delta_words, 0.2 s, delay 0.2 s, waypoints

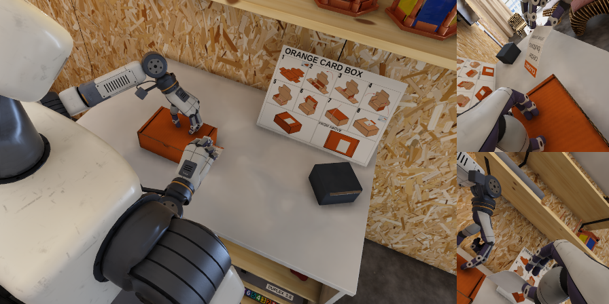R -9 647 535, 39 54 75, 16 -84 52, 20, tips 15 29 124, 24 64 126, 7 63 125, -10 40 66, -21 39 60. L -81 732 708, 0 100 1, -92 -1 40, 34, tips 15 -22 124, 24 -71 125, 6 -71 125, -10 -40 66, -21 -39 60. Base. Camera 823, 6 77 64, 100 -8 0

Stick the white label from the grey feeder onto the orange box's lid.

R down 1 away 1 close 1t500499500i500500500m500499500r500501499l500500500 L left 7 up 12 near 12 tipleft 1 open 1t500501500i500499500m500500501r500500500l500500500 B500501500
